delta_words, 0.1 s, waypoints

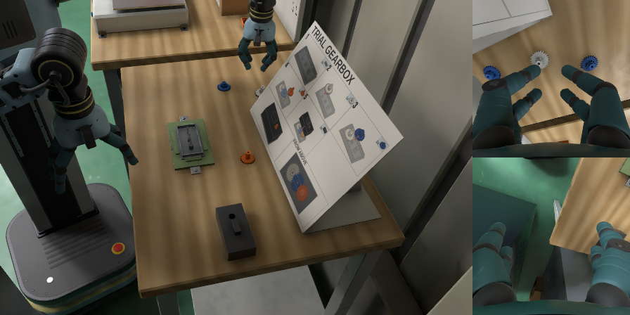R -233 557 492, 0 100 0, 85 0 52, 112, tips 19 -66 131, 19 66 131, -19 66 131, -19 -66 131. L 81 660 982, -1 100 -1, -99 -1 14, 25, tips 19 20 131, 19 -21 131, -19 -21 131, -19 21 131. Base. Camera 1589, 3 73 68, 100 -4 0

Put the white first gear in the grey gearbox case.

R right 0 L right 23 down 41 away 10 tipaway 1 cw 3 tipright 1 open 2t500501500i500499501m500499501r500501501 B499501500
